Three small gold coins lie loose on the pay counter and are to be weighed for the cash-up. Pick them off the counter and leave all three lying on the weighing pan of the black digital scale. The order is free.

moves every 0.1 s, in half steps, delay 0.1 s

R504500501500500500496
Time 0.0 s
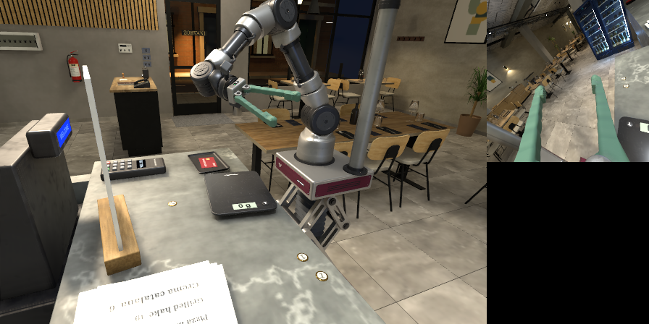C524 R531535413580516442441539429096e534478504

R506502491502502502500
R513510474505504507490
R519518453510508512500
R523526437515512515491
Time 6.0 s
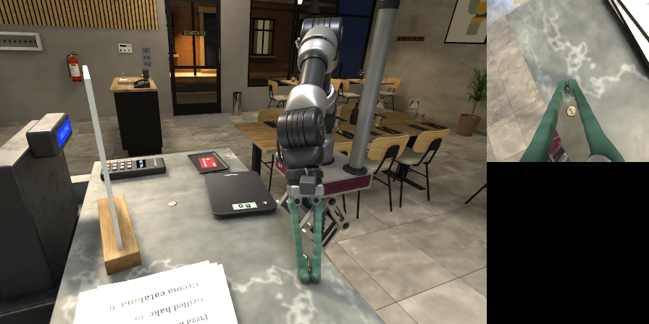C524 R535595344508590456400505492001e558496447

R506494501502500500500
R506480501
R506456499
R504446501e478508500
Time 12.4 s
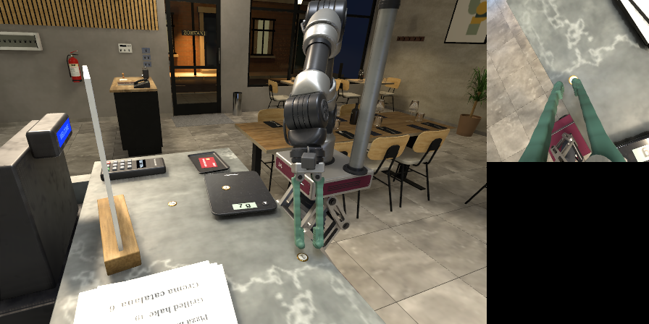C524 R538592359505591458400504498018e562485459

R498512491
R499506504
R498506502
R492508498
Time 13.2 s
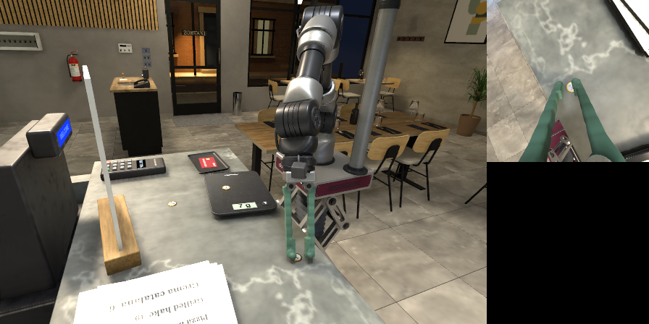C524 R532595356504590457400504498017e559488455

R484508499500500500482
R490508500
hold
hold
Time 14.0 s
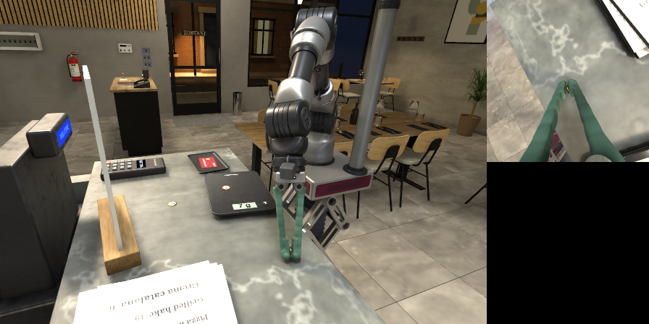C524 R528595356505590457400504498001e556489455

R504444501
R504462501
R504486501
hold
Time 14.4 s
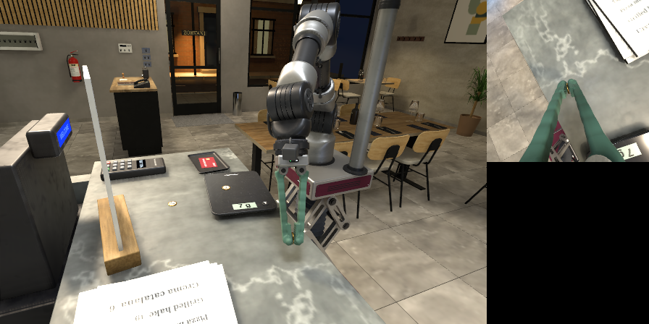C524 R529586356505590457400504498001e558487458

hold
R494490521502498502500
R483482546503498507500
R472480568504496511500
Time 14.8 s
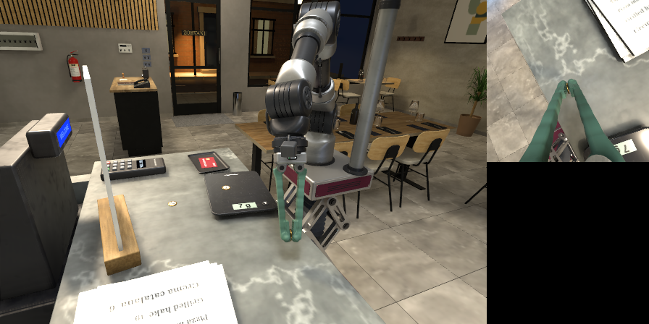C524 R527585359504591458400503497001e558486459

R465480585505494515500
R461484592506494520500
R459490594508492522500
R459494592508492522500
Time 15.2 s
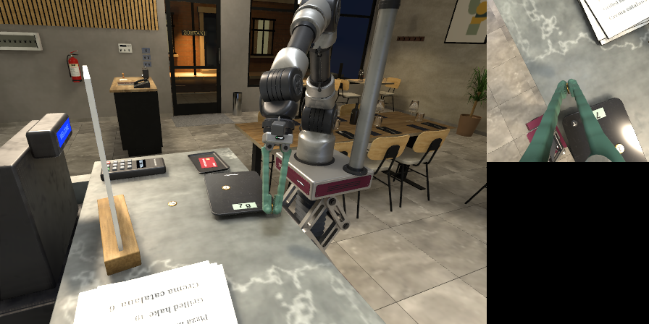C524 R519582378494592460401490493001e561478471

R459496592508492522500
R459500592508492522500
R459502594508494520500
R461508594509494518500
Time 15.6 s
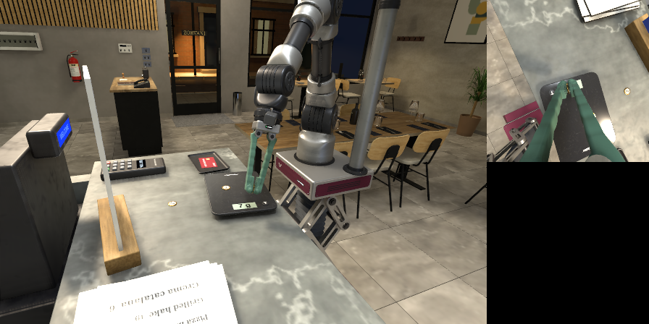C524 R509582398481591464404475486001e564472482

R462514590507494518500
R469522573
R479526555503500505500
R490524533
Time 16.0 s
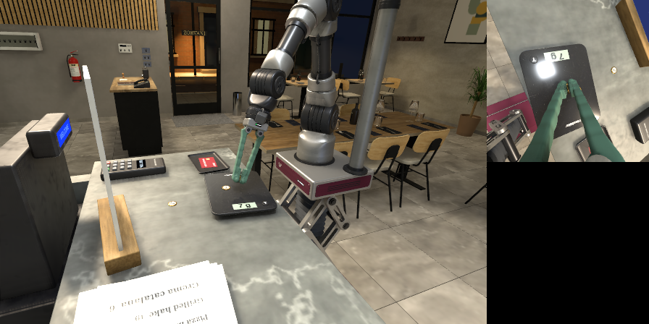C524 R500586416474590466408467482001e565469490

R498518512
R503508505
R504502501
R504498499500500502500
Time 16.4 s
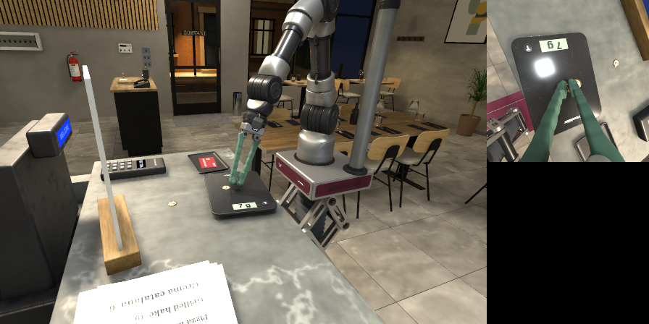C524 R499590419474590467408466482001e563470490

hold
hold
hold
R504498501
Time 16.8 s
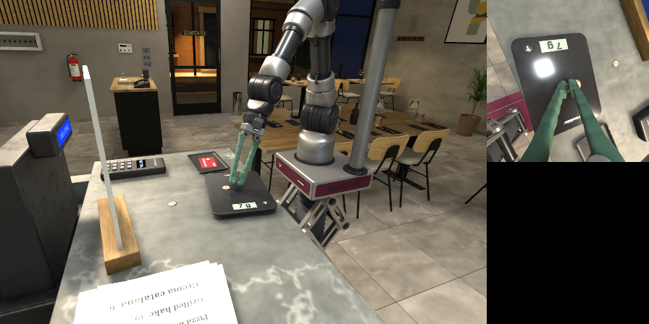C524 R499590419473590466408466482001e564470490

R504498501500500500510
R504498501500500500507
hold
hold
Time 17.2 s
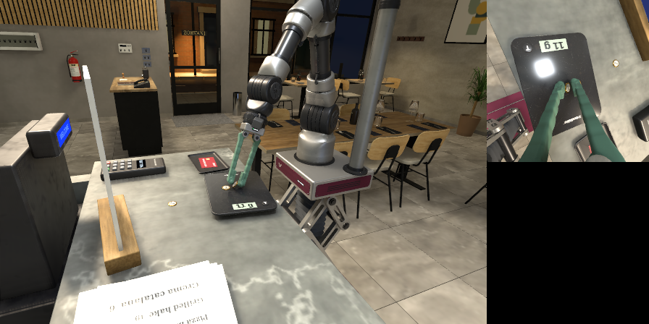C524 R499590419473590466408466482013e563470490

R510498500
R520496502
R526492505500500500505
R526488505
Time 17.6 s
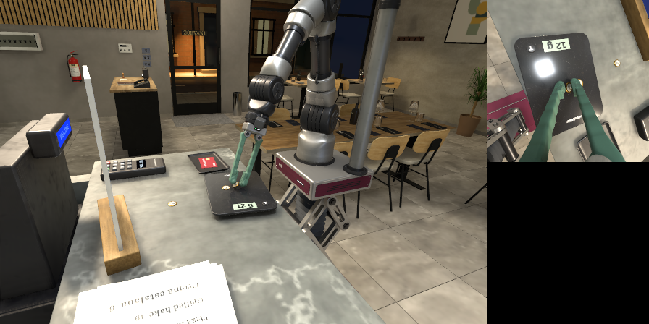C524 R501589419473590466408466482013e564469491

R515478499500504498500
R497466493497512495500
R478462488494520491500
R458472484493528486500
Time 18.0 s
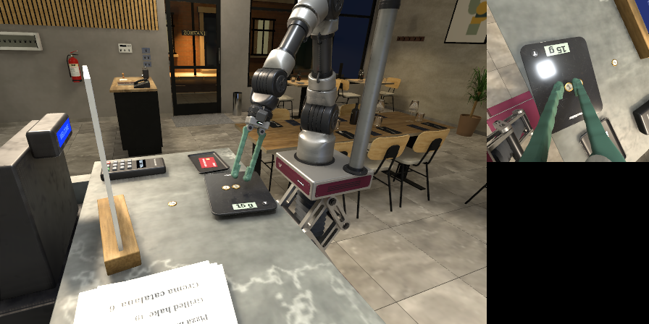C524 R502584419474590466406468488018e567468493

R447484477491530484500
R447494477489530484500
R449498480489532484500e427532459
R452500482489532484500e428534459
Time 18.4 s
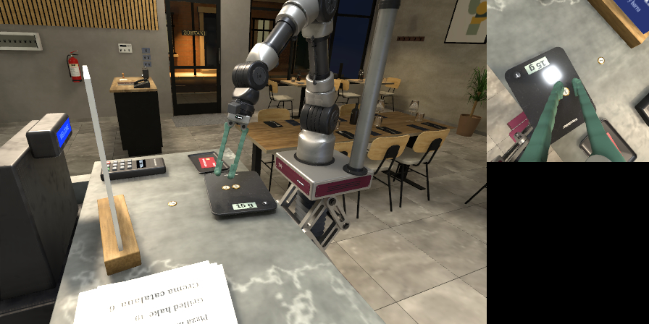C524 R490581414478591465403481512018e561470490

R451502482489532484500e429536455
R449506480489532484500
R443512479489532486500
R437520479489532486500
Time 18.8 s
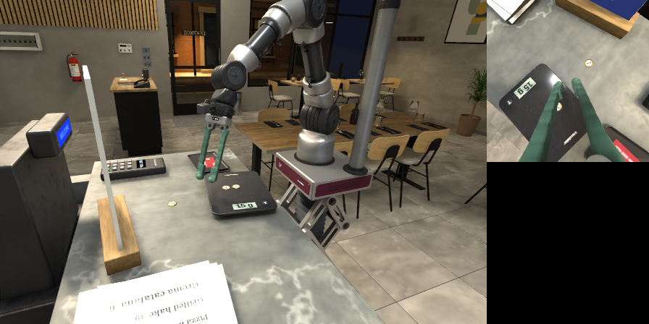C524 R478582409481591463407496536018e552474484

R443526481490524488500
R456532487495512495500
R473530495
R486520497
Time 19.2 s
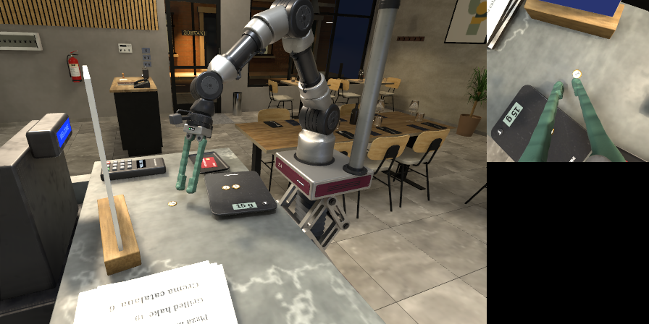C524 R466589406483591461413504549018e542481478

R494510499
hold
hold
hold
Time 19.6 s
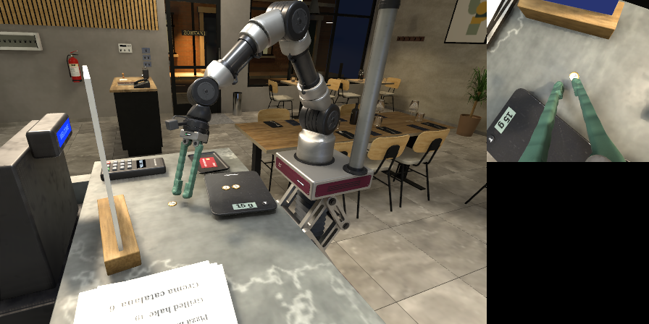C524 R464591405482590461413504549018e539483477

hold
R485506483
R471514470
R480516478
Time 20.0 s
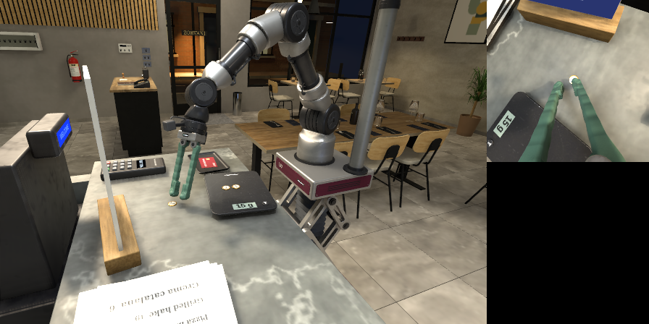C524 R462592403482590461413504549018e537485475

R493510493
R501504504
R499506506
R493508507
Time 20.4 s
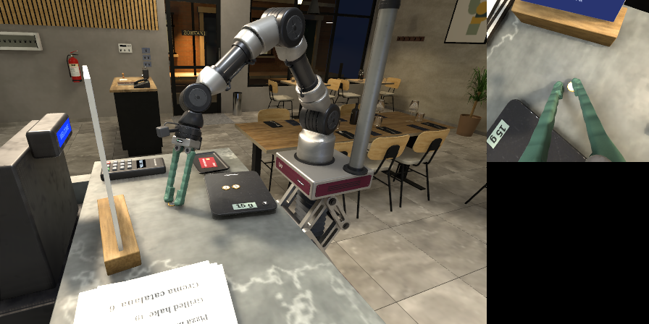C524 R459595401482590461413504549018e535488473

R486510511
R477510516
R472510519
R476510518
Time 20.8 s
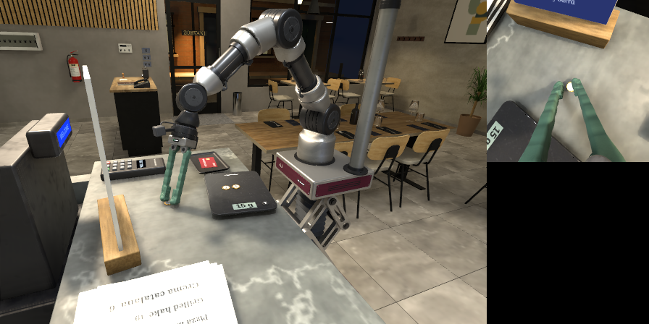C524 R456595403482590461413504549017e533489473

R485510513500500498483
R495508507
R497506504
hold
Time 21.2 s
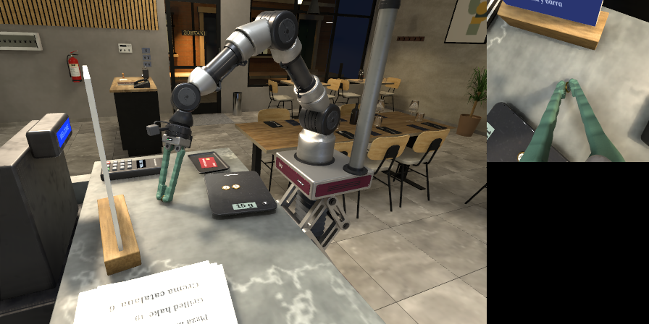C524 R452595405482590461413504549001e530490475

R506504499
R506494499
R504480499
R504456501
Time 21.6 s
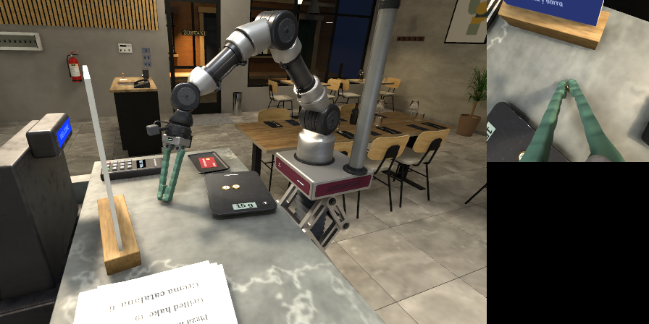C524 R452594405483590461413504549001e530490475

R504444503
R504462503
hold
R502498500
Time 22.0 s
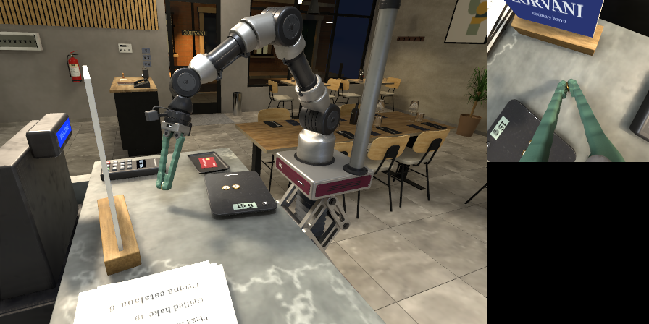C524 R453586405483590461413504549001e533487476

hold
hold
hold
R525488507501494504500
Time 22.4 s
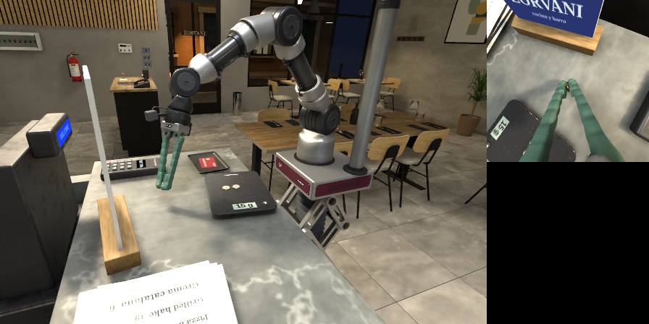C524 R453586405483590461413504549001e533487476

R548478514504486509500
R569476520508478512500
R580482520511472514500
R578488519511470514500
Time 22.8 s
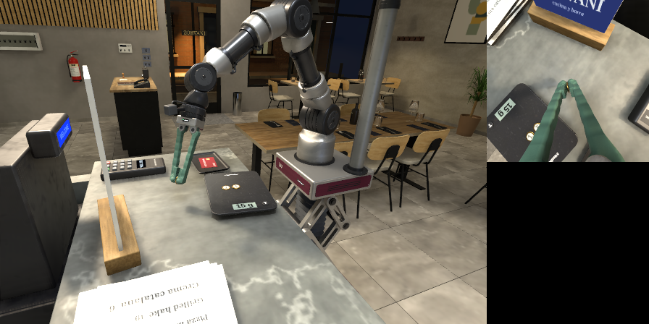C524 R464583408480590462408496538001e541481479

R575490521511470514500
R573492521511470516500
R572496518511470516500
R574500519511470516500
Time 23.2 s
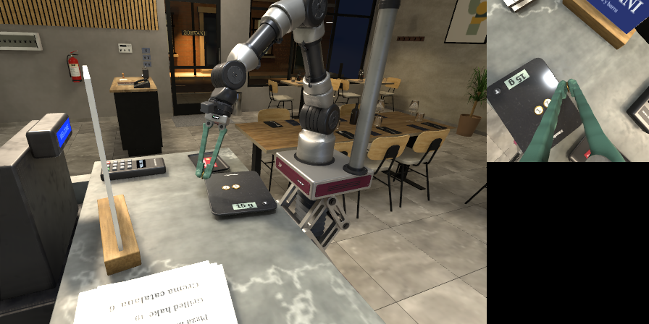C524 R479581413477591464403482515001e552474485

R575502521511470514500
R583506523511468514500
R587512523511470514500
R578522519508480512500
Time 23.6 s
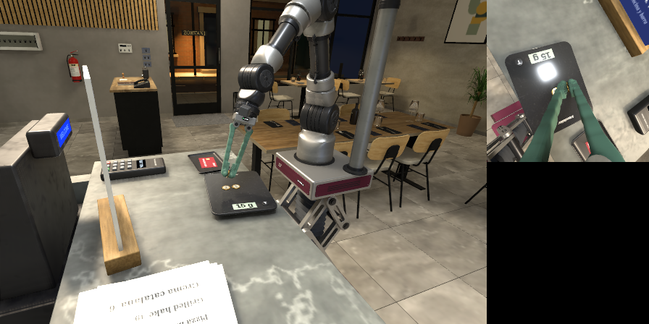C524 R496583417474590465405469490001e563469491

R564528517505488507500
R539526510504494503500
R520520504
hold
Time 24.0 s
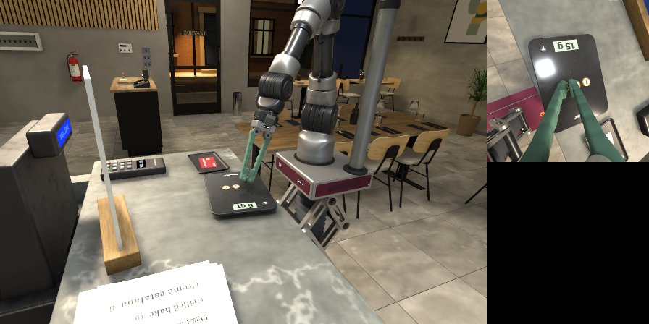C524 R507589421473590466408465481001e569468493

R506502499
hold
hold
hold
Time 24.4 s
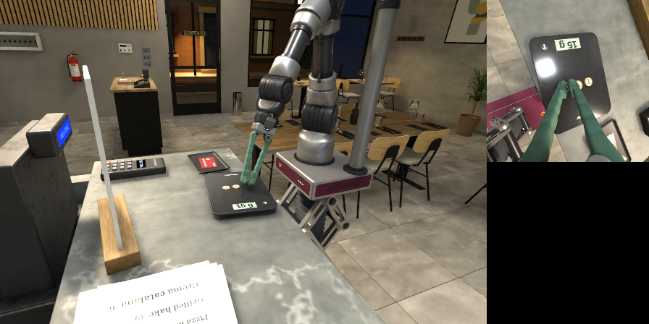C524 R507590421473590466408466481001e568468492

hold
hold
R504496499
hold
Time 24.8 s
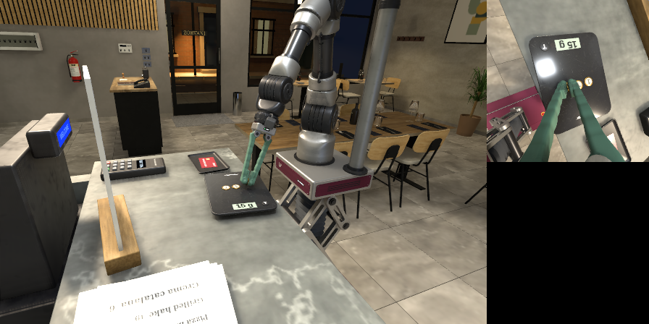C524 R507590420473590466408466481001e568468492

R506496499
hold
hold
R504498499500500500510
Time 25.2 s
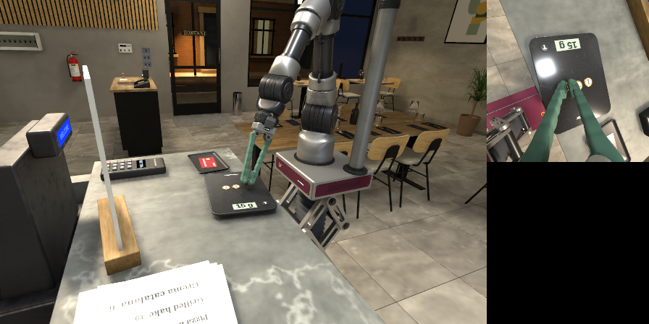C524 R507589420473590466408466481001e568468492

R504498499500500500507
hold
hold
R512498502
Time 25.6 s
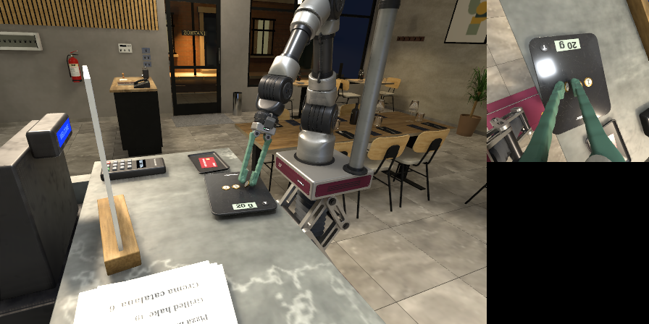C524 R507589420474590466408466481013e568468492

R522496504
R526492503502500502505
R526486503
R524476505
